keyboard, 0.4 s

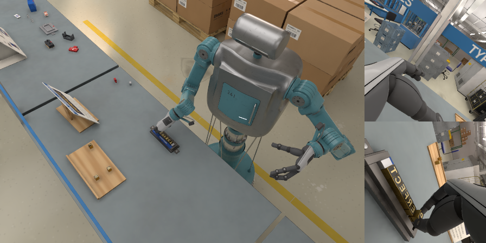R -83 1201 872, -35 87 35, -74 -3 -68, 5, tips 15 32 124, 16 61 126, 6 44 65. L 362 867 506, -95 25 21, 20 -8 98, 96, tips 15 12 123, 21 -106 124, 4 -106 125. Base. Camera 1251, 3 79 61, 100 -3 0

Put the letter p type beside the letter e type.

R> d2 f8 s2 x5
